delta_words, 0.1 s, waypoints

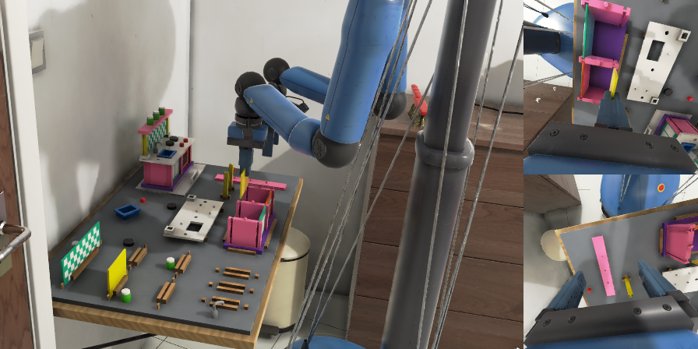R 69 620 1631, 0 100 0, -20 0 -98, 94. L -1 612 1422, 0 100 0, -98 0 18, 3. Base. Camera 1536, 3 40 92, 100 -7 0

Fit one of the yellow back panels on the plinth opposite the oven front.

R up 1 L right 2 down 8 away 2 tipaway 0 close 3
